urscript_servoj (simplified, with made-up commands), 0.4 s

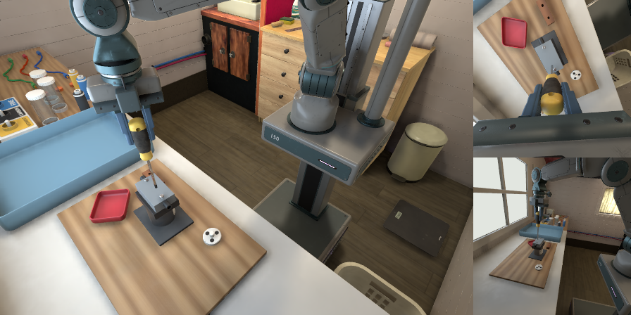R joints -21 36 -51 75 28 80 -92, 618 -88 303, 1 0 -100, -90 44 -1, 29. Torso joints 528. Camera 793 328 616, -54 -50 -67, -68 74 0
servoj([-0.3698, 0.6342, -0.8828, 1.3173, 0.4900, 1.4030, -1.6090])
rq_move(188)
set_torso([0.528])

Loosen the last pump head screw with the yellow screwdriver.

servoj([-0.4211, 0.7153, -1.0663, 1.3039, 0.6252, 1.4658, -0.8340])
rq_move(209)
